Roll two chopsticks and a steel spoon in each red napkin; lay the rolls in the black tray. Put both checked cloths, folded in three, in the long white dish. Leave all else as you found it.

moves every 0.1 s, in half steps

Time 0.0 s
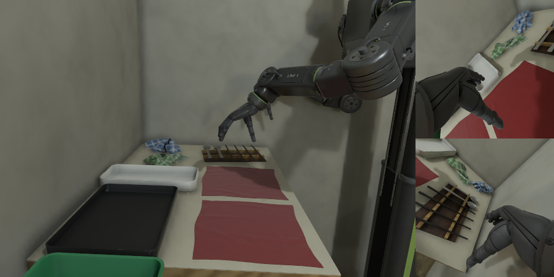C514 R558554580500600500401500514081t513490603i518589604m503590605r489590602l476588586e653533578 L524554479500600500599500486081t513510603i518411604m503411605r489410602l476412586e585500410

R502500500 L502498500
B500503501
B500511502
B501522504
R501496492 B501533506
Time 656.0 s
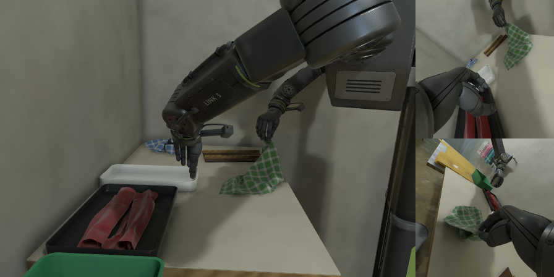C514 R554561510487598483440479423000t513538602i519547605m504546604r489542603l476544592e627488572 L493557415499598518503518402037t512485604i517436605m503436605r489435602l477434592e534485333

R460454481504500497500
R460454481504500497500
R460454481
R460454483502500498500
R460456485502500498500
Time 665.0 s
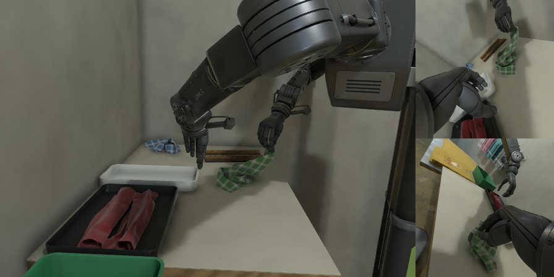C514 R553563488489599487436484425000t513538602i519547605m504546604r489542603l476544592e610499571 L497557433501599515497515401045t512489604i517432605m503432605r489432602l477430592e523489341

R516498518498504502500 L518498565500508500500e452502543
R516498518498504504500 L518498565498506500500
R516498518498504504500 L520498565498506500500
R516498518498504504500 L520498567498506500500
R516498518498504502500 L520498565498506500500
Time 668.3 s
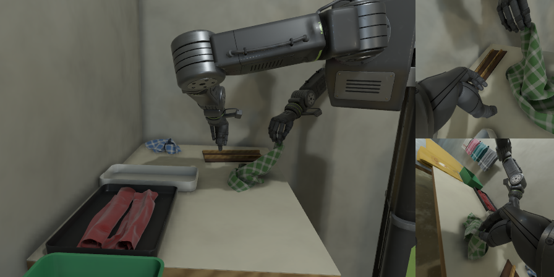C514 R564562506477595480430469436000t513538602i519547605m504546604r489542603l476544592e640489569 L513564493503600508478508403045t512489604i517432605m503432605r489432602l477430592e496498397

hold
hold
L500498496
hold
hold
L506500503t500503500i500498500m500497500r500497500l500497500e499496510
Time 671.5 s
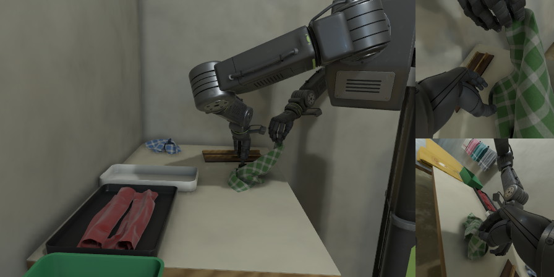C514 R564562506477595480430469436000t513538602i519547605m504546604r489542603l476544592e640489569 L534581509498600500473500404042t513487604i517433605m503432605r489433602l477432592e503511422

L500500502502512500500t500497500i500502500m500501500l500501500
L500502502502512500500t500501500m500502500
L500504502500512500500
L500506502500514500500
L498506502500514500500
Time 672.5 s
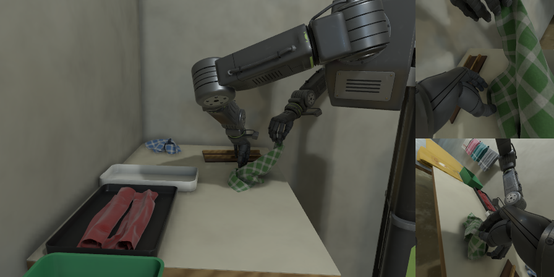C514 R564562506477595480430469436000t513538602i519547605m504546604r489542603l476544592e640489569 L533586511497600501457500410039t513487604i517435605m503434605r489434602l477432592e504510426

L500522498
L500516498
Le501500504
hold
L500500496
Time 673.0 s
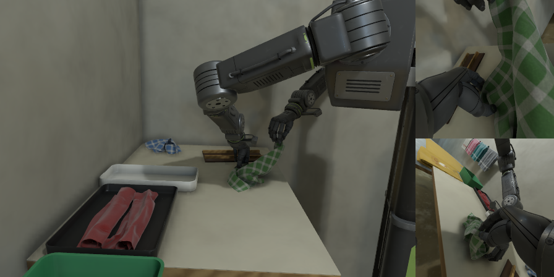C514 R564562506477595480430469436000t513538602i519547605m504546604r489542603l476544592e640489569 L533589511497600501457500410039t513487604i517435605m503434605r489434602l477432592e505511427

hold
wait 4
L502500498
L502502498
L502504498
L500504498
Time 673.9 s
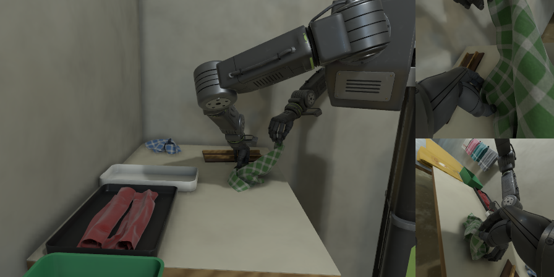C514 R564562506477595480430469436000t513538602i519547605m504546604r489542603l476544592e640489569 L533589511497600501457500410040t513487604i517435605m503434605r489434602l477432592e505511427

L500504496
hold
R500500496
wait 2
Lt501501500
hold
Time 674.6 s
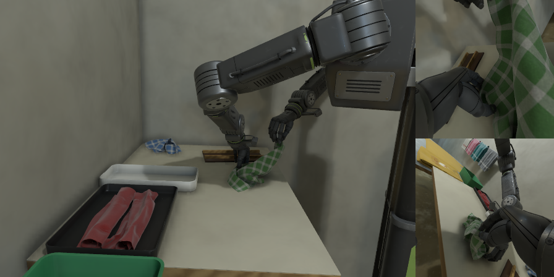C514 R564562506477595480430469436000t513538602i519547605m504546604r489542603l476544592e640489569 L533590511497600501457499410039t512486604i517435605m503434605r489434602l477432592e505511427

Lt500499500i500502500m500502500r500502500l500502500
Lt501495500r500507500l500506500
Lt500498500m500502500r500503500l500503500
Lt500497500i500501500r500505500l500505500
Lt501489498i500505499m500503499r500504500
L502502498t502482497i500509499m500505499l500503500
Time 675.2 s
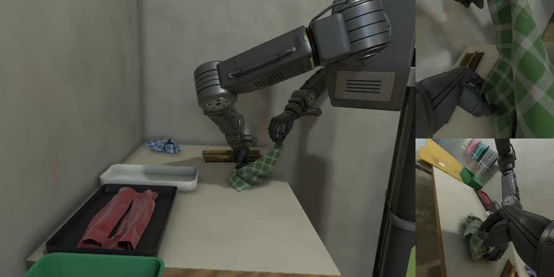C514 R564562506477595480430469436000t513538602i519547605m504546604r489542603l476544592e640489569 L533590511497600501457499410034t512484604i517438605m504437605r489440602l477439592e505511427

Lt502479495i500511498m500506498l500502500
Lt501484496i500509498m500506499r500503500l500503500
Lt500492498i500506499m500505500r500504500l500505500
Lt500501501i500501500r500505500l500505500
L500500498t499505502i500499501r500505500l500505500
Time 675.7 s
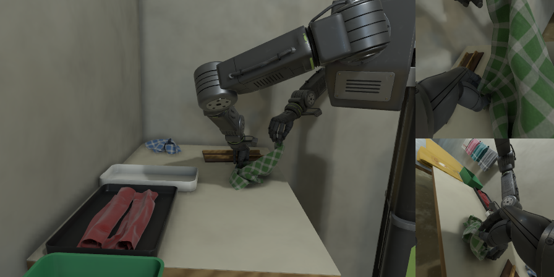C514 R564562506477595480430469436000t513538602i519547605m504546604r489542603l476544592e640489569 L533590511497600501457499410005t514465600i517449603m504445604r489445603l477444592e505512427

L500502498t499506503i500499501r500504500l500504500
Lt499507502i500498501
Lt499507503m500500501
Lr500501500l500501500
Lt500507502i500498501r500499500l500499500
Lt500508502i500497501m500498500r500495500l500495500
L500502496t499510502i500496501m500497500r500493500l500492500
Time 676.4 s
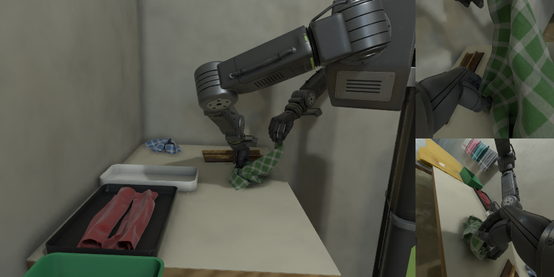C514 R564562506477595480430469436000t513538602i519547605m504546604r489542603l476544592e640489569 L533590511497600501457500410012t513470603i517446605m504445605r489448602l477447592e505512427

Lt499510502r500494500
Lt500510502i500496500
Lt500507502i500499500m500502500r500501500l500501500
Lt500507502i500501500
Lt500499501i500503500m500501500r500505500l500505500
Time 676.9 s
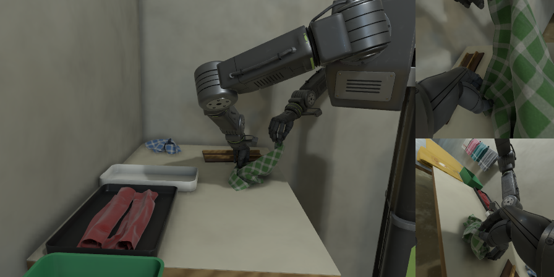C514 R564562506477595480430469436000t513538602i519547605m504546604r489542603l476544592e640489569 L533590512497600501457500410020t512476604i517443605m504444605r489444603l477442592e505512427

L499502496t501492498i500505499m500501499r500505500l500505500
Lt502486496i500508498m500503499l500505500
L500502496t502482494i500510497m500505498r500503500
hold
Lt501490496i500506498m500504499r500502500l501502500
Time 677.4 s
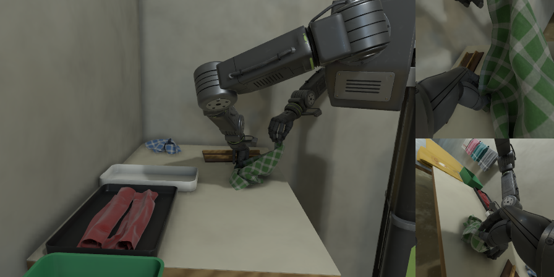C514 R564562506477595480430469436000t513538602i519547605m504546604r489542603l476544592e640489569 L533590511497600501457499410003t514464601i517451604m504447604r489449603l476447592e505512427

L502500498t501491496m500504499
L502502498t501491496i500506498m500504499r500502500
Lm500504499l500501500
Lt500492497l500501500
L500502496t500493498i499505499
Lt500495498r500501500l500501500
Lt500493497i499506498l500501500
Lt501490496i500508498m500505499r500501500l500501500
Lt501489496l500501500
Lt501489495
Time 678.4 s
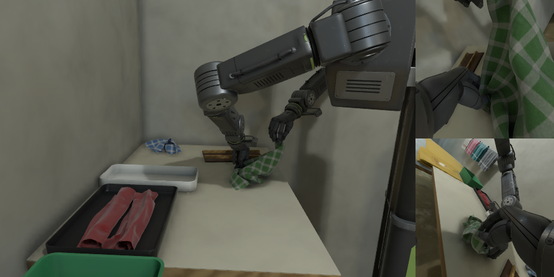C514 R564562506477595480430469436000t513538602i519547605m504546604r489542603l476544592e640489569 L533590511497600501457500410001t514463602i517451605m503449605r489453603l477452592e505512427

Lt501488495i499509497m501505498r500502500l500501500
Ll500501500
hold
Lm500506498l500501500
L500502498
hold
Lt501487494
hold
L500502496
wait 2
R500496498 L500498496
R500494502 L499494494
R501492504500500498500 L499488494500498498500
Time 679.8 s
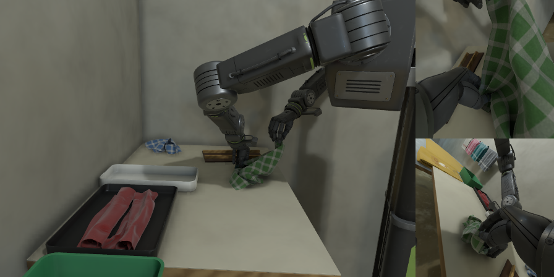C514 R564562506477595480430469436000t513538602i519547605m504546604r489542603l476544592e640489569 L533589511497600501457500410000t514463602i517451605m503450605r489454603l477453592e505512427

R501490506 L499482494
R501488508 L499476492500496498500i500510496
R499484512 L497472492500494500500l500501500
R498484514 L497468490500494500500
R496480516502498498500 L495464489500492500500
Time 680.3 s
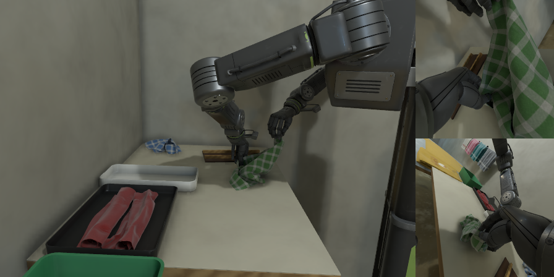C514 R564559509478595480429470436000t513538602i519547605m504546604r489542603l476544592e643488568 L532584510498600501460500408000t514463602i517451605m504451604r489454603l477453592e503509424

R496478518 L496460487500492500500
R494476519 L494456485500492498500
R494474519 L492454483500490498500
R492470519500498498500 L490450481500488498500
R490466517502496498500 L486448480500484500500
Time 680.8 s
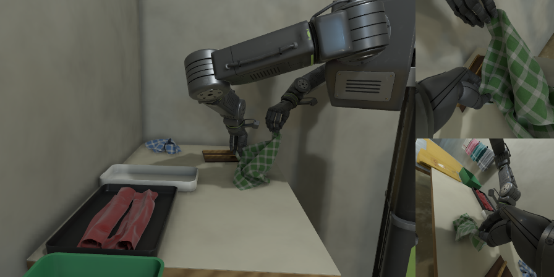C514 R562554514480596480430472435000t513538602i519547605m504546604r489542603l476544592e647487566 L530575507499600501467500406000t514463602i517451605m504451604r489454603l477454592e500505419

R486466514502496498500 L487448478500484500500
R481466510502496498500 L483450476500482498500
R477466505502496498500 L481450473500482498500e486474464
R473466503502496498500 L479452473502480498500e488476464
R472468501502496498500 L479452473502480500500
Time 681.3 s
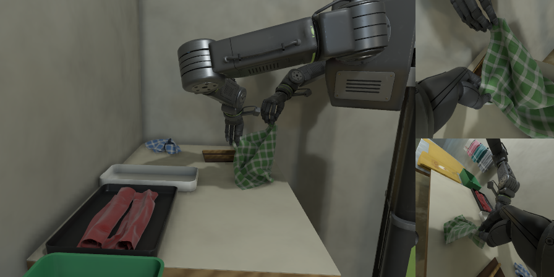C514 R558547517481596481431474432000t513538602i519547605m504546604r489542603l476544592e646486567 L526564502499600501480501402000t514463602i517451605m504451604r489454603l477454592e497500412

R470468500502494498500 L477454471502478500500
R470470500502494498500 L477456471502478500500
R470470500502494498500 L475458471502478498500
R468472500502494498500 L475460471502478498500
R468474500502494498500 L475462473502478498500
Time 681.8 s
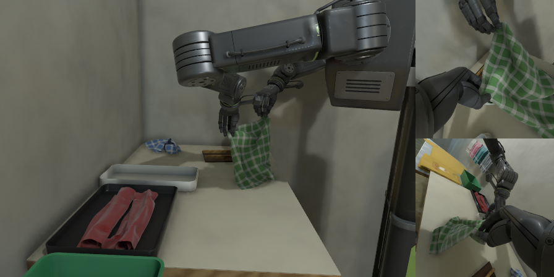C514 R551541517484597482434476429000t513538602i519547605m504546604r489542603l476544592e639484569 L521555497500600503497503400000t513463602i517451605m504451604r489454603l477454592e496497403

R466476500502494500500e460500511 L477464473502478500500e501492478
R466476502502494500500 L477464473502478500500e498486468
R466476502502494500500 L479464471502478500500e498482468
R466476502502494498500 L479464471502478498500
R466476500502494498500 L479464471502478498500
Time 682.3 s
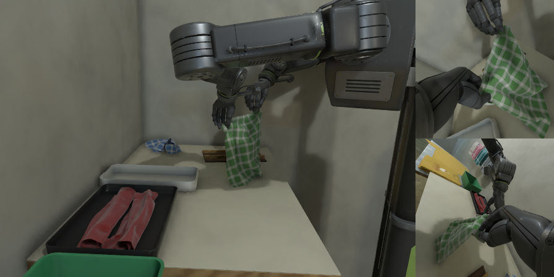C514 R543536518486597482437477425000t513538602i519547605m504546604r489542603l476544592e630483571 L516548491499600504513504401000t513463602i517451605m504451604r489454603l477454592e495494396

R464476500502494498500 L479466473502478500500
R464478500502492500500 L481468473502478500500
R464478500502492500500 L483468474502478500500
R464478500502494500500 L483466474500478500500
R464480500502494498500 L485466474500478500500
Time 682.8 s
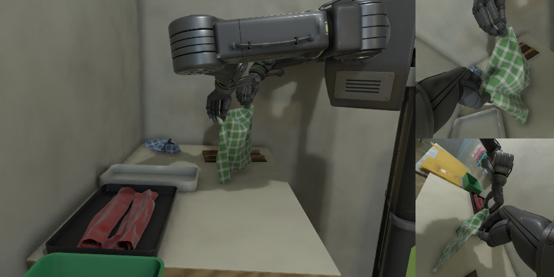C514 R535531519487598483441479422000t513538602i519547605m504546604r489542603l476544592e621482573 L512541486499600505529505404000t513463602i517451605m504451604r489454603l477454592e495492390

R464480500502494498500 L485468474502478500500
R464480500502494498500 L487468474502478500500
R462480497502494498500 L487470474502478500500
R462480495502494500500 L487468474502478500500
R462482495502494500500 L487470474500478500500
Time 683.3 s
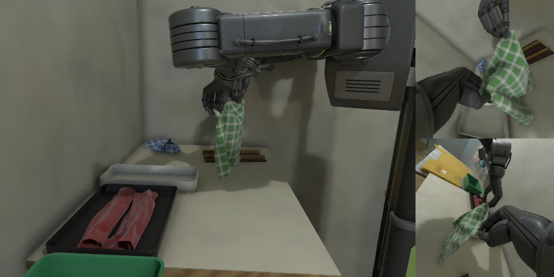C514 R527527519490598484445481419000t513538602i519547605m504546604r489542603l476544592e612480573 L508534481498600506544507411000t513463602i517451605m504451604r489454603l477454592e496489385

R462482495502494498500 L489470476500478500500
R462482495504494499500 L489470476500478500500
R463484493504494499500 L489472476502478500500
R463484491 L489474476502478502500
R463484489502494500500 L491474477502480502500e501474488
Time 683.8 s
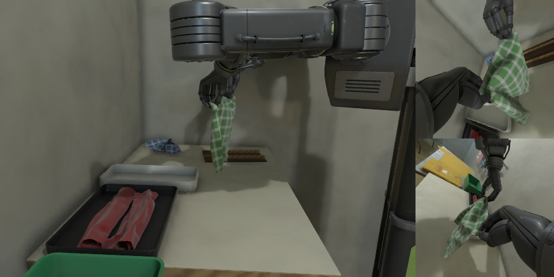C514 R519524518492599485448483416000t513538602i519547605m504546604r489542603l476544592e602478571 L505528476496600507558508419000t513463602i517451605m504451604r489454603l477454592e496487382

R463484489502494500500 L491474477500480502500e501470492
R465486492 L493476479500480500500e501470494
R467488492502496498500e471496492 L492478481500480500500e500472496
R471490492502496498500e461496489 L494480483500482500500e502470496
R475490493504496500500 L496482483500484502500e501472494
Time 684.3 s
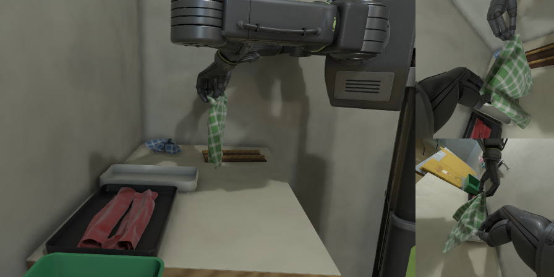C514 R511522516493599486451485414000t513538602i519547605m504546604r489542603l476544592e594477569 L503524472495600507569508428000t513463602i517451605m504451604r489454603l477454592e497480380

R477490493502496500500 L498484486500486502500e500474496
R479492493502496500500 L498486486500488502500e502476498
R483494494 L497488488500490500500e502478496
R485496494502498500500 L499490490500492500500e502476496
R488496497 L499492492500492500500e502478500
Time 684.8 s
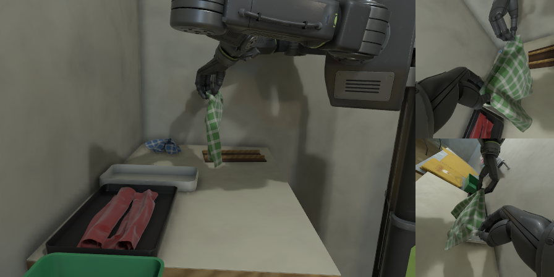C514 R506521515494599487453486413000t513538602i519547605m504547604r489542603l476544592e588476567 L502521470494600506575509434000t513462602i517451605m504451604r489454603l477454592e497475380

R492496497 L501494494500494500500e502480502
R496496498 Le502486502
hold
hold
hold
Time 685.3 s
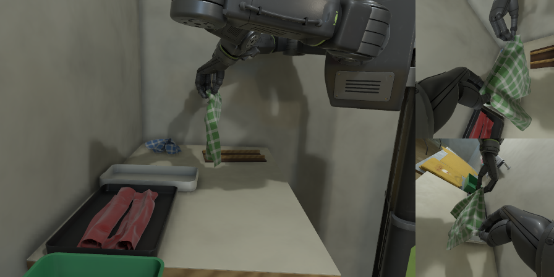C514 R505520515493599488453486413000t513538602i519547605m504547604r489542603l476544592e587476567 L502521469494600506576508436000t513462602i517451605m504451604r489454603l477454592e498472380

hold
hold
hold
R502500498
hold
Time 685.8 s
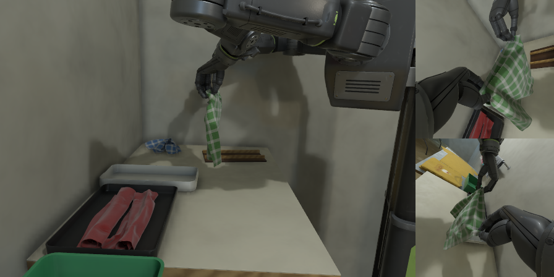C514 R505520515493599488453486413000t513538602i519547605m504547604r489542603l476544592e587476567 L502521470494600506576508436000t513462602i517451605m504451604r489454603l477454592e498472380

hold
hold
hold
hold
hold
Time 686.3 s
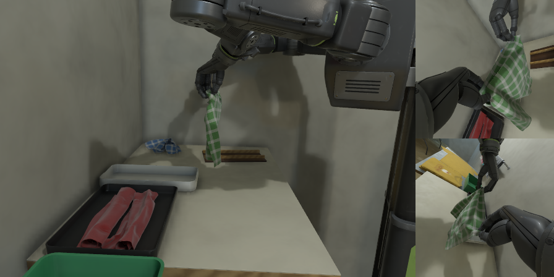C514 R505520515493599488453486413000t513538602i519547605m504547604r489542603l476544592e587476567 L502521469494600506576508436000t513462602i517451605m504451604r489454603l477454592e498472380

hold
hold
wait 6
R500498500
R500498504 L498498504 B498499503
R499498510500502500500 L493498509500502500500 B495499506
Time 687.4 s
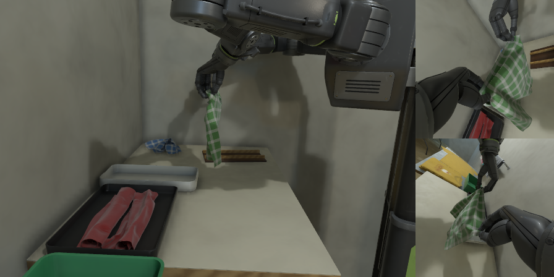C514 R505520515493599488453486413000t513538602i519547605m504547605r489542603l476544592e587476567 L502521469494600506576508436000t513462602i517451605m504451604r489454603l477454592e498472380

R498498516500504500500 L490498515500504500500 B493499508
R498498520 L489498521 B491498510
R493498525500506500500 L485498526500506500500 B489497513
R490500531500508500500 L480498532500508500500 B487497515
R489498537502508500500 L476498535500508502500 B486497516
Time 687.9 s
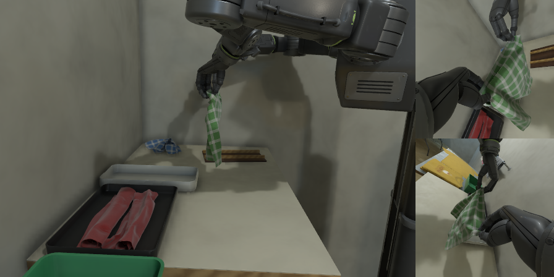C514 R506520514494599487454486412000t513538602i519547605m504547605r489542603l476544592e587477565 L503521469494600505577508436000t513462602i517451605m504451604r489454603l477454592e505472377

R487498537502508500500 L475500537502508502500 B486496516
R487498539502508500500 L473498539502508500500 B486496517
R487500541500510500500 L473500541502510500500 B485496517
R487500539500510500500 L473500541500510500500 B485497517
R489498537500508500500 L475498537500508502500e492498531 B486497516
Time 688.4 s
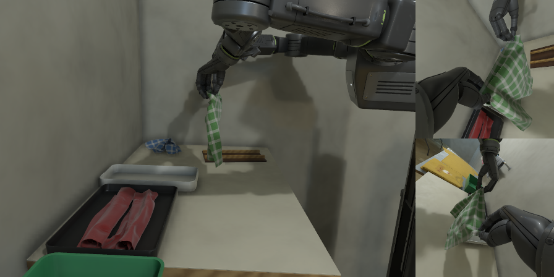C514 R506520514494599488454486412000t513538602i519547605m504547605r489542603l476544592e588478562 L503521469494600506576508436000t513462602i517451605m504451604r489454603l477454592e516473375

R490498533500508500500 L476498533502506502500e494494532 B488497515
R490500529500506500500e500496500 L478498530502506500500e495496528 B489497513
R491500527500506500500 L481500526500506500500 B491497511
R493498521 L485498520500506500500 B493498509
R496498514502504500500 L490500515 B495499506
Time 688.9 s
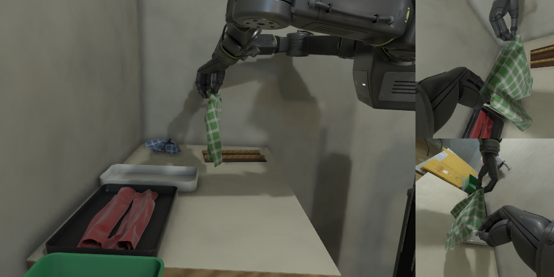C514 R505520514494599487454486412000t513538602i519547605m504547605r489542603l476544592e588477560 L502521469494600505576508436000t513462602i517451605m504451604r489454603l477454592e523472375

R497498506
R500498502
Lr500501500
L500498498
hold
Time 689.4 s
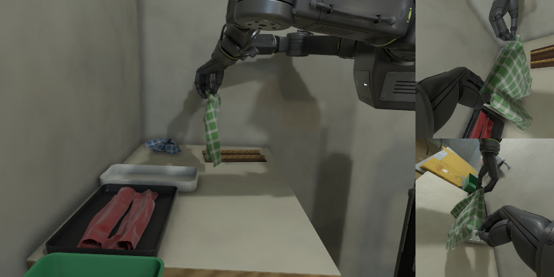C514 R505520515494599488453487413000t513538602i519547605m504547605r489542603l476544592e588477560 L502521470494600506576508436000t513462602i517451605m504451604r489455603l477454592e523472376

hold
hold
hold
hold
hold
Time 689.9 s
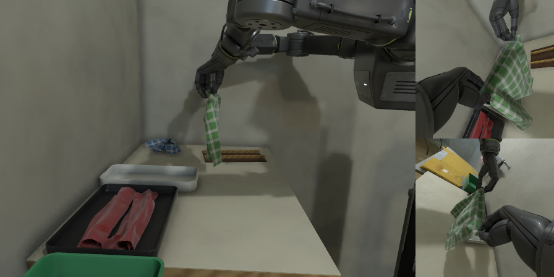C514 R505520515494599488453487413000t513538602i519547605m504547605r489542603l476544592e589477560 L502521470494600506576508436000t513462602i517451605m504451604r489455603l477454592e523472376

hold
hold
hold
hold
hold
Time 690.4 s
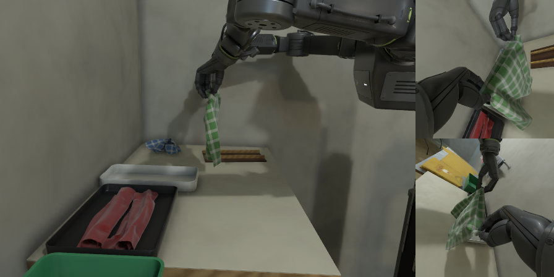C514 R505520515494599488453487413000t513538602i519547605m504547605r489542603l476544592e589477560 L502521470494600506576508436000t513462602i517451605m504451604r489455603l477454592e523472376

hold
hold
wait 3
R502502496 L502502496
R503508494 L505508495
R503514492502502500500 L505514493500502500500
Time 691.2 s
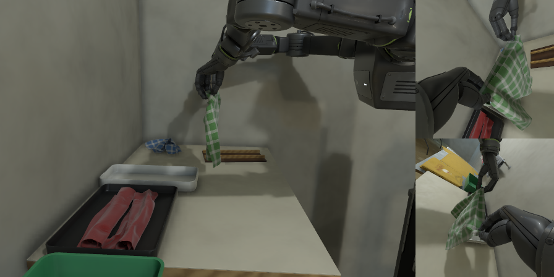C514 R505521515494599488453487413000t513538602i519547605m504547605r489542603l476544592e588478560 L502521469494600505576508436000t513462602i517451605m504451604r489455603l477454592e524473376

R505520491 L505520491
R505524489504502499500 L507524489498504498500
R508530487 L510530487
R510536485504502499500 L514536486498504498500
R512542483504504499500 L516540486498504498500
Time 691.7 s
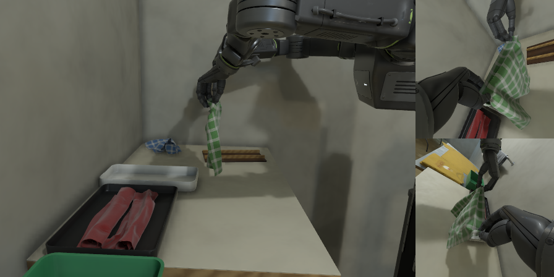C514 R506528512495599491452489413000t513538602i519547605m504547605r489542603l476544592e588479560 L504528467495600505575507434000t513462602i517451605m504451604r489455603l477454592e524476374

R516544486504504499500 L518544486498506498500
R518544486504504499500 L520544486498506498500
R524544489e506508501 L524542487496506498500
R528542487502502498500 L528542487496504498500
R531538490502502498500 L531538490496504498500e500514502
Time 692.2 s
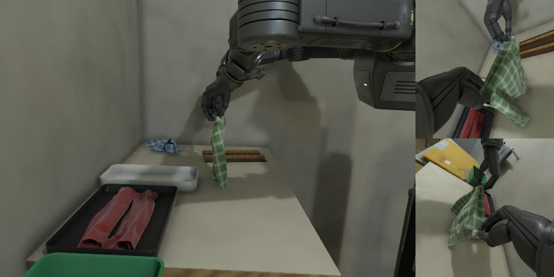C514 R510536510496600493450492414000t513538602i519547605m504547605r489542603l476544592e590481561 L507536465497600503572504431000t513462602i517451605m504451604r489455603l477454592e524481372

R533536490502504498500 L535538490497504496500e500512502
R537536490 L537536490497504496500
R537534490502502498500 L537534490497504496500
R539534491504502499500 L537534490498504498500
R539534491 L537534490498504498500
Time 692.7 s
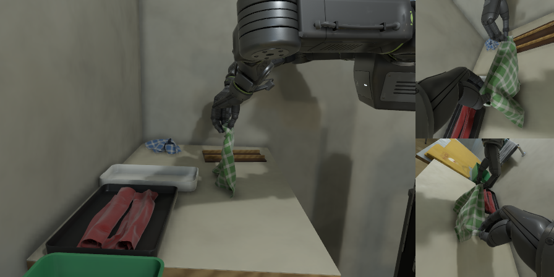C514 R518545508497600495448494415000t513538602i519547605m504547605r489542603l476544592e593483563 L515545463500600500570500429000t513462602i517451605m504451604r489455603l477454592e524484372

R539534491502504498500 L539536491
R539534493502504498500 L539534493500504500500
R539534493502504498500 L539534493500504500500
R539534495502504498500 L539534495500504500500
R539534493e508500503 L539534493500504500500
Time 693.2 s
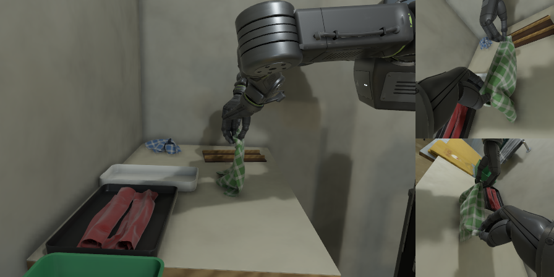C514 R526553507498600497445496416000t513538602i519547605m504547605r489542603l476544592e598485564 L523553462500600500568500427000t513462602i517451605m504451604r489455603l477454592e524490372

R539534493502502498500e508498503 L539534493500504500500
R539532493502504498500e510502503 L539534493500504500500
R539532493504504499500 L539534493500504500500
R539532493502504498500 L539532493500504500500
R539532493502504498500 L539530493500504500500
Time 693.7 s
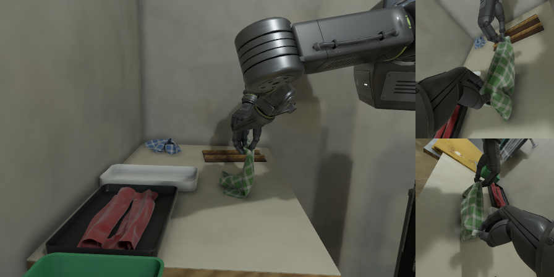C514 R534560506499600498443498418000t513538602i519547605m504547605r489542603l476544592e600485566 L531560461500600500566500425000t513462602i517451605m504451604r489455603l477454592e525496373

R537528494502504498500 L537528492
R535524494 L533524494e501518504
R529520495502502498500 L529520493500502500500
R525518495502502498500 L525518495
R519514496 L521514494500502500500
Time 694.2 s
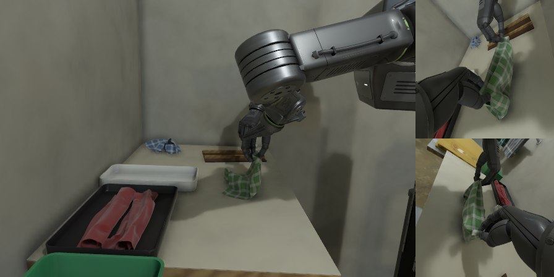C514 R540565505500600500442500419000t513538602i519547605m504547605r489542603l476544592e603487566 L538565460500600499565500424000t513462602i517451605m504452604r489455603l477454592e525500374

R515510496 L515510496
R510504497 L510506497
R506502497
hold
hold
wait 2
